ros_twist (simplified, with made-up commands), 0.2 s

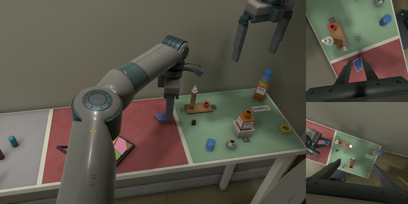R 599 -433 1050, 0 0 -100, -6 -100 0, 128. L 668 -183 821, 0 0 -100, -89 45 0, 42. Camera 85 150 1489, 67 -31 -68, -40 -92 2

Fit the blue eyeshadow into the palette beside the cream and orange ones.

right_twist: {linear: {x: 0.000, y: 0.000, z: 0.000}, angular: {x: 0.00, y: 0.00, z: 0.00}}
right_gripper: {position: 0.128}
left_twist: {linear: {x: 0.001, y: -0.001, z: -0.028}, angular: {x: 0.00, y: 0.00, z: 0.00}}
left_gripper: {position: 0.048}
